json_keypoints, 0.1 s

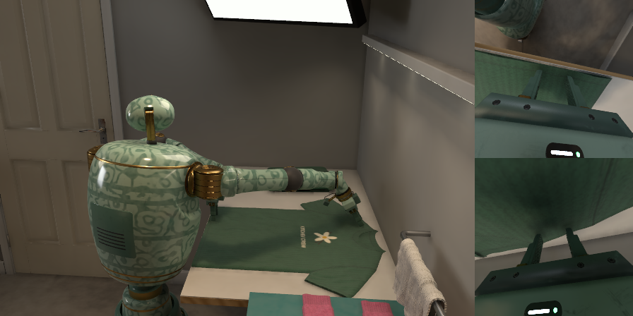R 633 -634 838, 19 -50 -85, 93 38 -1, 46. L 401 -64 835, 1 0 -100, 93 37 1, 45. Base. Camera -1091 -990 1708, 83 45 -33, 47 -88 -1
{"right": {"points": [610.3, -574.2, 939.2, 602.8, -646.2, 838.0, 663.9, -621.4, 837.3]}, "left": {"points": [399.9, -64.0, 954.5, 431.0, -52.0, 834.7, 370.2, -75.9, 834.3]}, "base": [0.0, 0.0, 0.000]}

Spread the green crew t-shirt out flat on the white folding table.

{"right": {"points": [610.8, -574.6, 936.6, 604.7, -645.8, 835.3, 662.9, -622.0, 834.6]}, "left": {"points": [399.9, -64.4, 951.7, 430.9, -52.2, 831.9, 370.0, -76.2, 831.5]}, "base": [0.0, -0.1, 0.000]}
